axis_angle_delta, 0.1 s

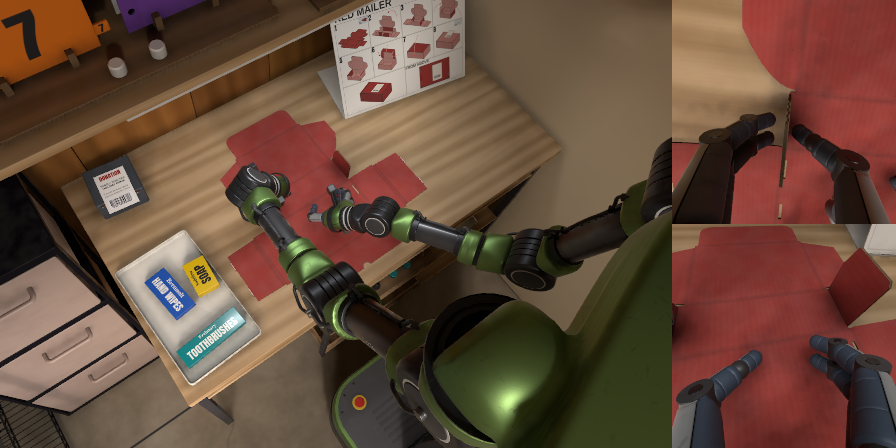R 598 -10 841, 70 -19 -69, -14 -98 13, 51, tips 0 -33 144, 12 36 147, -12 36 147. L 662 124 858, 14 0 -99, 0 -100 0, 18, tips 0 17 146, 12 -18 147, -12 -18 147. Base. Camera 122 432 2094, 30 -31 -90, -59 -80 8

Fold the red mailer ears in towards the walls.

right position: -0.2 -0.4 -1.4; rotation: -0.62 0.78 -0.09 1.8; gripper: 5.8; thumb: 0.0 -0.7 0.3; index: 0.0 0.0 0.0; middle: 0.0 0.0 0.0
left position: 0.2 0.0 -0.1; rotation: -0.09 1.00 0.00 0.2; gripper: 0.9; thumb: 0.0 -0.5 0.0; index: 0.0 0.5 0.0; middle: 0.0 0.5 0.0
base: 0.0 0.0 0.0
